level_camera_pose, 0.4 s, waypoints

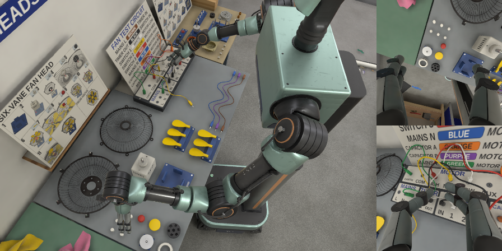R -42 1132 1071, -71 70 -8, 9 21 97, 20, tips 0 -19 145, 12 18 146, -12 18 147. L -161 990 250, 0 100 0, 5 0 100, 126, tips 0 75 145, 12 -74 147, -12 -74 147. Base. Camera 2070, 4 86 51, 100 -5 0
R490783518429570492509521597020t500500500i500500500m500500500 L460748312500600500505500600126t500500500i500500500m500500500 B500500500

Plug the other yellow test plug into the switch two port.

R495779512433564463462512592020
